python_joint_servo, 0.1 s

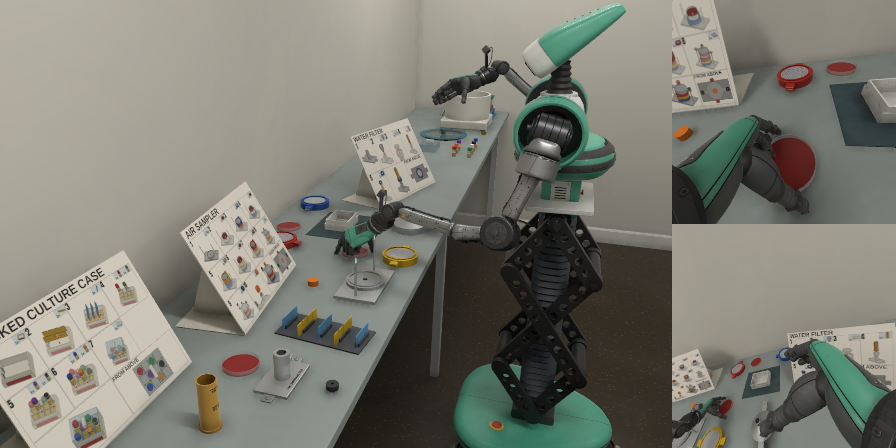R joints -24 60 58 134 93 -67 63, 381 -295 425, 28 77 -58, 94 -34 0, 96, tips 15 -12 123, 21 106 124, 4 106 125, -13 107 122, -28 104 102. L joints 16 18 -16 87 13 -53 50, 571 193 10, 18 -39 -90, -91 -42 0, 73, tips 16 13 122, 15 -106 124, 6 -44 74, -10 -40 66, -21 -39 60. Torso joints 364. Base. Camera -20 1953 828, 32 -87 -36, -94 -34 -1
right.servo_j([-0.414, 1.051, 1.012, 2.336, 1.631, -1.165, 1.094])
right.gripper.move(0.096)
right.move_thumb(0.015, -0.012, 0.123)
right.move_index(0.021, 0.106, 0.124)
right.move_middle(0.004, 0.106, 0.125)
right.move_ring(-0.013, 0.107, 0.122)
right.move_little(-0.028, 0.104, 0.102)
left.servo_j([0.272, 0.320, -0.272, 1.515, 0.234, -0.917, 0.868])
left.gripper.move(0.073)
left.move_thumb(0.016, 0.013, 0.122)
left.move_index(0.015, -0.106, 0.124)
left.move_middle(0.006, -0.044, 0.074)
left.move_ring(-0.010, -0.040, 0.066)
left.move_little(-0.021, -0.039, 0.060)
torso.move(0.364)
base.move(0.000, 0.000, 0.000)

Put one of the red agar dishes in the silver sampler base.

left.servo_j([0.271, 0.321, -0.270, 1.536, 0.226, -0.937, 0.873])
left.gripper.move(0.071)
left.move_thumb(0.014, 0.011, 0.123)
left.move_ring(-0.010, -0.041, 0.066)
